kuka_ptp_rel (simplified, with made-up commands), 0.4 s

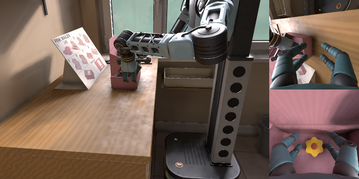R joints 25 8 -62 98 -10 -84 153, 481 18 769, 64 0 -76, 0 -100 0, 75, tips 19 -46 131, 19 46 131, -19 43 131, -19 -43 131. L joints 25 71 -37 115 100 -68 -62, 396 207 850, -1 -58 -82, 2 82 -58, 36, tips 19 26 131, 19 -26 131, -19 -26 131, -19 25 131. Torso joints 654. Base. Camera 284 1083 1181, 10 -90 -41, -99 -10 -3

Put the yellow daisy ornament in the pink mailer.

R: PTP_REL {A1 0.07, A2 0.34, A3 0.51, A4 2.81, A5 0.37, A6 -2.43, A7 -0.89}
R: GRIP(75.8)
R: SET_ring({ring_x 0.0, ring_y -0.5, ring_z 0.0})
L: GRIP(35.7)
